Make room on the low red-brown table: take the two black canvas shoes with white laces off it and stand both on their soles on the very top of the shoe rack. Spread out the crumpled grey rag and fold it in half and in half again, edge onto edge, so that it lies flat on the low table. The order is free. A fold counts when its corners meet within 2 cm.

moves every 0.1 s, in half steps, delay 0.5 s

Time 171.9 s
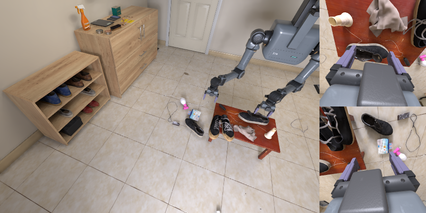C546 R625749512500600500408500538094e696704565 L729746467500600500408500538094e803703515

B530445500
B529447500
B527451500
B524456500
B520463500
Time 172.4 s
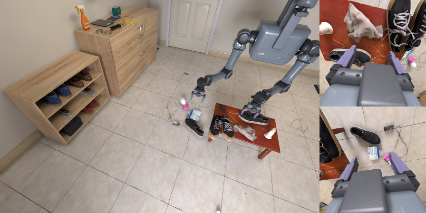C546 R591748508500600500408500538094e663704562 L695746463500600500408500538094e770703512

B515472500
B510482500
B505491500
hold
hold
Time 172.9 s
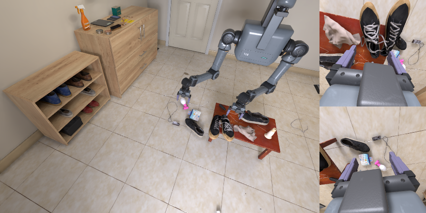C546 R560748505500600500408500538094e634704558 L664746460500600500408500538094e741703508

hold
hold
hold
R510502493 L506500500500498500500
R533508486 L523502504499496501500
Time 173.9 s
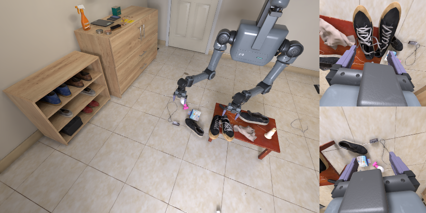C546 R558749503500600500408500538094e630704559 L661746460499600500407500537094e737703509

R595520458496498501500 L560504509496490501500
R595520458496498501500 L563504510494490500500
R596520457496498501500 L563504510496488498500
R596520457496498501500 L563504510497488500500
R595520458494498500500 L562502508496490501500
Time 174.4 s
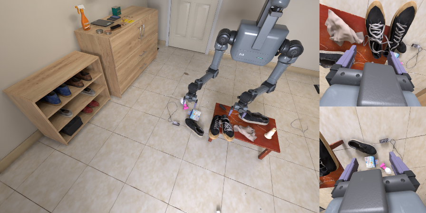C546 R583754493498600496407500537094e639705567 L678747462499600496404500528094e752705515

R594520460494498500500 L562502511496490501500
R596520460496498501500 L562504511496490501500
R595520458496498501500 L563504510496490501500
R592518458496498501500 L562504508496490501500
R581516464496498501500 L553504508497490500500
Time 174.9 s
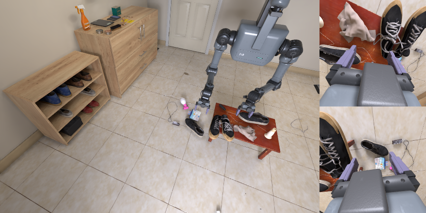C546 R610760481497600492406500535094e638704572 L695748465499600491402500518094e768703523

R566514471 L541502506497492500500
R545508481497500500500 L528502504497496500500
R526504487 L517502503499498499500
R510502496 L507500502
R501500499
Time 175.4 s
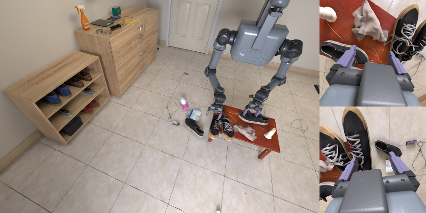C546 R636765470495599488406499534094e632705566 L712749468499599488400500509094e781697534

hold
hold
R500510500
R500522500
R500540500
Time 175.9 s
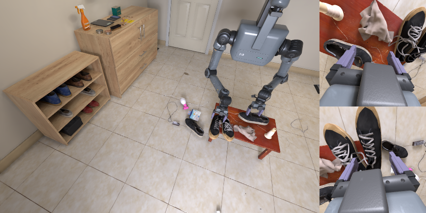C546 R643767467495599487406499534094e633705563 L717749468499599486400500506094e785695536

R497556500
R497566500
R499568499
R497560500
R499548499
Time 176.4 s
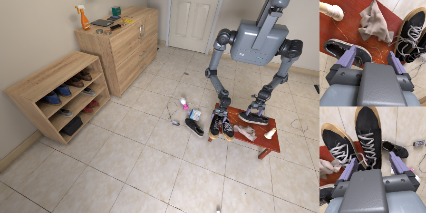C546 R643772467495599487406500533094e634705563 L716749468499599486400500506094e785695536

R499534499
R499520501
R500508503
R501502501
R501500499500500500460
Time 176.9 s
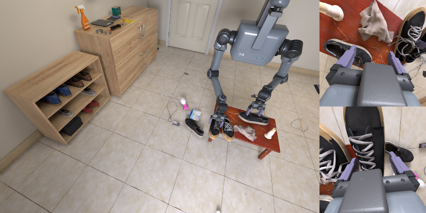C546 R642789467495599487406500534094e638705559 L717749468499599486400500506094e785695536

R500500500500500500460
R500500500500500500460
R500500500500500500460
R497500500500500500460
R499500499500500500490
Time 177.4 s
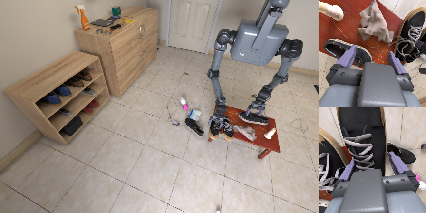C546 R642792467495599487406500534094e638705558 L716749468499599486400500506094e785695536

R499500499500500500490
R500500500500500500490
R500500500500500500490
R500500500500500500490
hold
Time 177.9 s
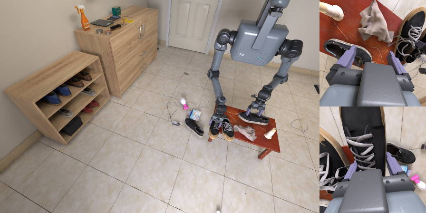C546 R642792467495599487406500533073e638705558 L717749468499599486400500506094e784695536

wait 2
R501490499
R500476500
R497450497 L497502500
R493430498 L490504498
R479424498 L473510495
R460428498499502501500 L452518492
R441434498 L428526490
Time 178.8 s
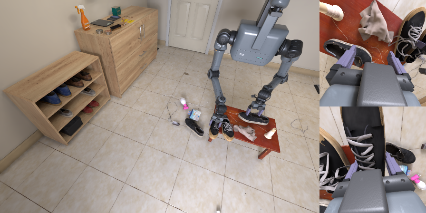C546 R642790467495599488406500533071e638705559 L717749468499599486400500506094e784695536

R427438497500502500500 L411532487
R422440498500504500500 L406534486
R424440500 L404534488
R426442500500504500500 L407534491
R429444500 L413532491
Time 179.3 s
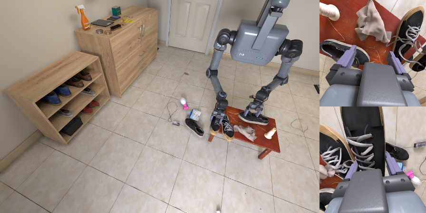C546 R636772467495599487406500534071e634705564 L709752467500599486400501506094e781699526

R439450499499502501500 L424528491
R449460498499502501500 L438522492
R467474500 L459516494
R483484499500502500500 L477508496
R494492500 L492504500
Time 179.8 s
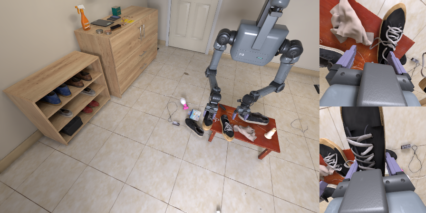C546 R615756467495599488407500537071e634705563 L683762464500599486400501506094e762704511

L500502500499500501500
hold
hold
hold
hold
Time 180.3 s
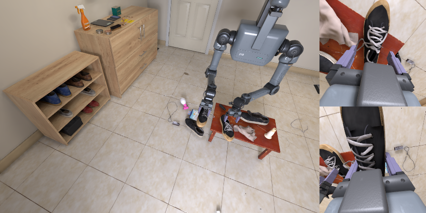C546 R605748467495599487408500538071e633705560 L670767463500599486400500506094e753704507

hold
L499508499
L499522499
L499540499
L497556500
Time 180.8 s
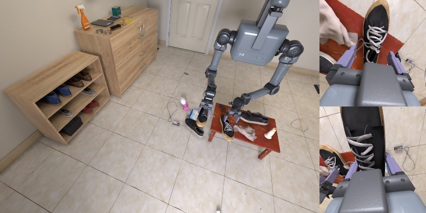C546 R605748467495599487408500538071e633705561 L670767463499599486400500506094e753704507

L497566500
L497568500
L499560501
L499548501
L500532500
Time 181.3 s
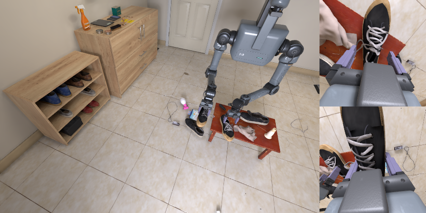C546 R605748467495599487408500538071e633705561 L670774462499599486400500506094e751704508

L497520500
L499510499
L499502499
hold
L499500499500500500460
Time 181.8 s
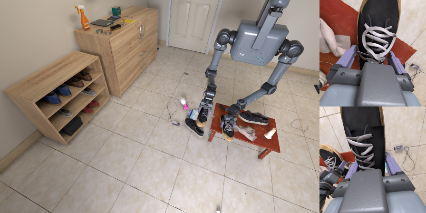C546 R605748467495599487408500538071e633705561 L670790463499599486400500506094e747704508

L499500499500500500460
L497500500500500500460
hold
L497500500501500501460
L497500500501500501460
L497500500499500501460
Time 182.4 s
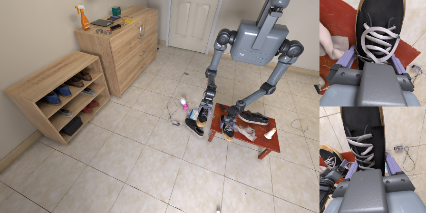C546 R605748467495599487408500538071e633705561 L670792463499599486400500506094e746704507

hold
hold
L497500500501500501500
hold
hold
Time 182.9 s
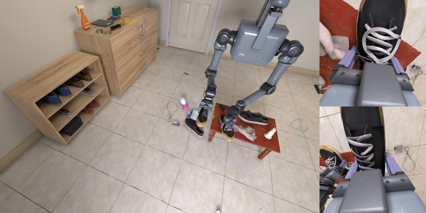C546 R605748467495599487408500538071e633705561 L670792463500599486400501506087e746704507

hold
hold
hold
hold
hold
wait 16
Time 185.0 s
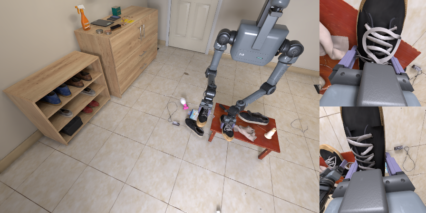C546 R605748467495599487408500538071e633705561 L670792463499599486400500506087e746704508

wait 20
L499500499
hold
hold
L499498499
L499490499
L499476499
R500496497 L499452499
R503496494 L500434494500502500500
R513494491 L502424482500506500500
R522490485 L504422469499508499500
R534486474 L506422454499514499500
R542484469 L508422441500518500500
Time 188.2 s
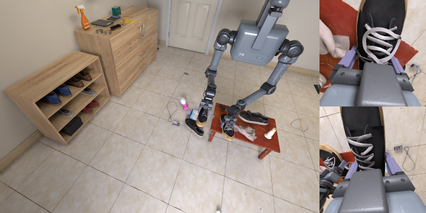C546 R605748467495599487408500538071e633705560 L670786463499599486400500506087e748704508

R547482465 L510422437500518500500
R548482466 L510424437499520501500
R548482469 L508426438499520501500
R546484471 L508428441499518499500
R538486473 L506438451499516499500
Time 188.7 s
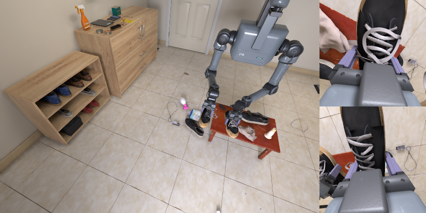C546 R613746463495599488408500538071e631704557 L672765453498599487401500517087e750704507

R529488478 L504450458500512500500
R520490487 L504466472500508500500
R513494493 L502478485499504501500
R506496497 L500490494
hold
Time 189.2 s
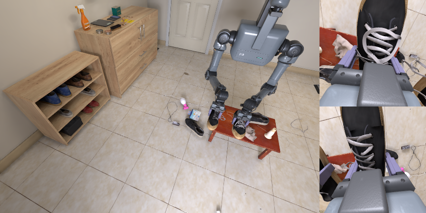C546 R626742454494599488408500538071e630703550 L674746437495599487406500534087e743704504

hold
hold
hold
hold
hold
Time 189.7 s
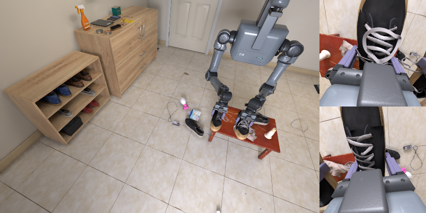C546 R629741453495599488408500538071e630703548 L675741433494599487408500538087e741703503

hold
R500494497 L500494500
R500488497e496490498 L499488499e496490501
R499480499e497480500 L500480497e496480501
R499472499e499474501 L500472497e499472501
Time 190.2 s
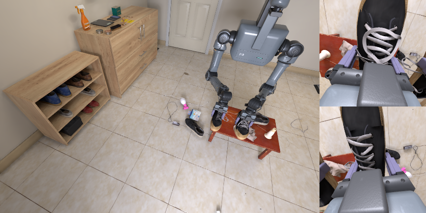C546 R629741452495599487408500538071e630703548 L675741433494599487408500538087e741703503

R499466499e500468500 L499466499500500500500e500468500
R499460499e500462500 L499458499e499462499
R499454499e500460500 L499452499e500460500
R500446497e499460499 L499446499e497460500
R500452497e499460499 L499452499e500460500
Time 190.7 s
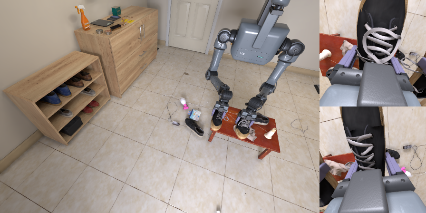C546 R629737452495599487408500538071e630699548 L675737433494599487408500538087e740700503

R499456499e499460501 L499458499e500460500
R500458500e499460501 L501458499e500460500
R500458500e499460501 L500458500e500460500
R500458500e500460500 L500458500e500460500
R499458499e500460500 L499460499e500460500
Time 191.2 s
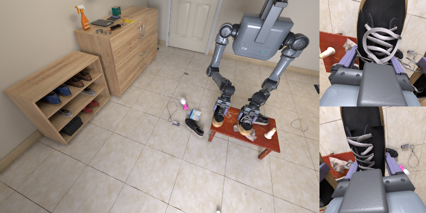C546 R629724452495599487408500538071e630688547 L675724433494599487408500538087e740689503

R500458497e500460500 L500458497e500460500
R500458497e500460500 L499458499e500460500
R499460499e499460501 L499460499e500460500
R500458500e499460501 L499458499e500460500
R500458500e500460500 L500458500e500460500
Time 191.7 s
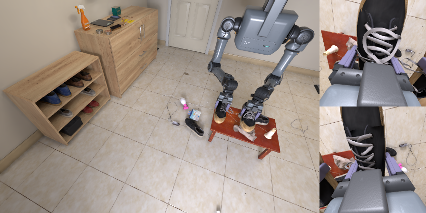C546 R629713452495599488408500538071e630677547 L675713433495599487408500538087e740677503

R499456499e500460500 L500456500e500460500
R499458499e500460500 L500456497e500460500
R500458497e500460500 L500458497e500460500
R501456499e500460500 L499458499e500460500
R500458500e499460501 L500458500e500460500
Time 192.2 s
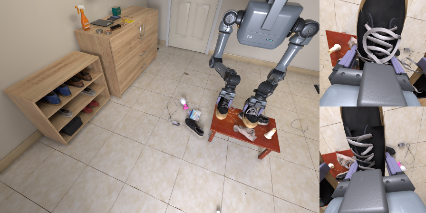C546 R629702452495599487408500538071e630666547 L675702433495599487408500538087e740666503

R499458499e499460501 L500456500e500460500
R499460499e500460500 L499460499e500460500
R499458499e500460500 L499460499e501460499
R499458499e499460501 L499458499e500460500
R500458500e500460500 L500458500e500460500
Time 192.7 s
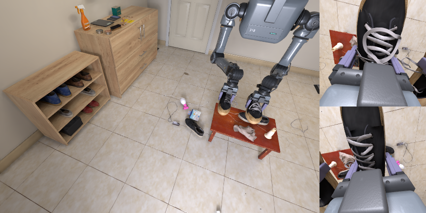C546 R629691452495599487408500538071e630655547 L675691433495599487408500538087e740655503

R501458499e500460500 L500458500e500460500
R501456499e500460500 L499456499e500460500
R499458499e500460500 L500456497e500460500
R499458499e500460500 L500456497e500460500
R499460499e500460500 L500458500e500460500
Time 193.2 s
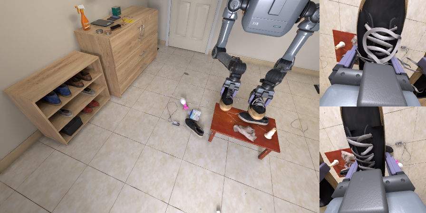C546 R629680452495599488408500538071e630644547 L675680433495599487408500538087e740644503

R500460500e499460501 L500458500e500460500
R500462500e500460503 L499464499e503460500
R499470499e501462501 L499470499e503462500
R500478497e501472501 L500478500e503472500
R501486499e500486500 L500486500e501486501
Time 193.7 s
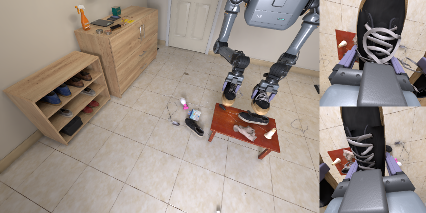C546 R629668452495599488408500538071e630632547 L675668433495599487408500538087e740632503

R500492500e499496501
Re499500501
hold
hold
hold
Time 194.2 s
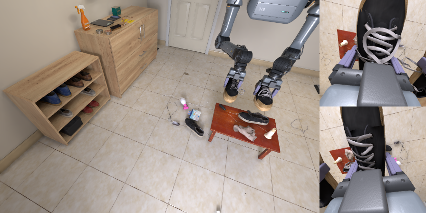C546 R629662452495599487408500538071e630624548 L675662433495599487408500538087e740624503

hold
hold
hold
hold
hold
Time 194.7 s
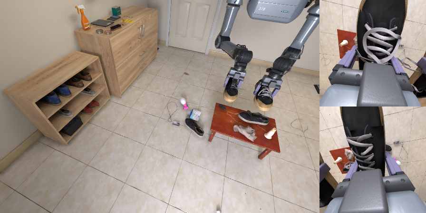C546 R629662452495599487408500538071e630624548 L675662433495599487408500538087e740624503

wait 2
B501500499
B503500498
B504499497
B506499496
L499496499 B507498495
B508498495
